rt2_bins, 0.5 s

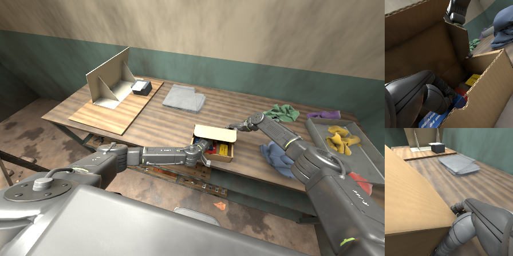R 566 -76 867, -51 30 -81, 76 59 -27, 81, tips 14 -12 102, 18 89 104, 3 89 105, -10 90 102, -24 88 86. L 494 13 849, 33 -23 -92, -89 25 -39, 0, tips 12 -42 98, 21 -42 105, 4 -37 101, -10 -41 101, -23 -44 92. Base. Head 15 53. Camera 121 20 1489, 59 15 -79, 25 -97 0

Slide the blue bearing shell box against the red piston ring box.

0 129 127 128 128 128 128 19 131 128 128 128 128 128 128 128 128 128 128 128 128 128 128 131 140 140 116 136 161 0 129 170 128 127 100 126 128 95 128 127 97 128 128 100 125 128 128 128 128 128
